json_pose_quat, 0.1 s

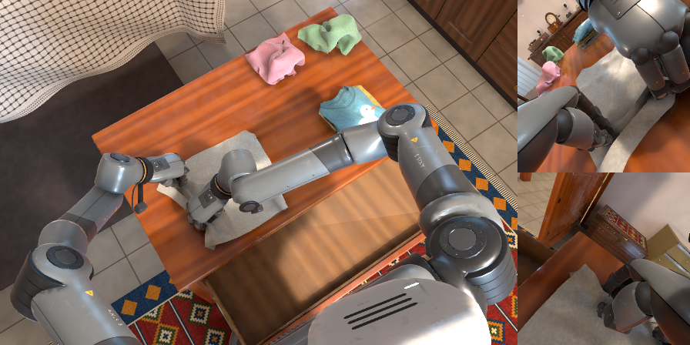R 453 52 776, 1 0 -100, 3 100 0, 0, tips 18 47 119, 25 60 124, 6 58 123, -14 59 122. L 585 79 777, 1 0 -100, -4 100 0, 0, tips 16 -44 124, 24 -52 125, 6 -51 125, -13 -47 121. Base. Camera 143 73 1834, 32 -17 -93, -50 -87 -1
{"right": {"position": [0.453, 0.052, 0.776], "rotation": [0.004, 0.014, 1.000, 0.002], "gripper": 0.000, "thumb": [0.018, 0.047, 0.119], "index": [0.025, 0.060, 0.124], "middle": [0.006, 0.058, 0.123], "ring": [-0.014, 0.059, 0.122]}, "left": {"position": [0.585, 0.079, 0.777], "rotation": [0.003, -0.022, 1.000, -0.002], "gripper": 0.000, "thumb": [0.016, -0.044, 0.124], "index": [0.024, -0.052, 0.125], "middle": [0.006, -0.051, 0.125], "ring": [-0.013, -0.047, 0.121]}, "base": [0.000, 0.000, 0.000]}

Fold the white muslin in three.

{"right": {"position": [0.453, 0.052, 0.774], "rotation": [0.004, 0.014, 1.000, 0.001], "thumb": [0.018, 0.046, 0.120], "index": [0.025, 0.056, 0.123], "ring": [-0.014, 0.057, 0.121]}, "left": {"position": [0.585, 0.079, 0.774], "rotation": [0.002, -0.022, 1.000, -0.002], "thumb": [0.022, -0.079, 0.106], "index": [0.022, -0.030, 0.115], "middle": [0.006, -0.040, 0.119]}}
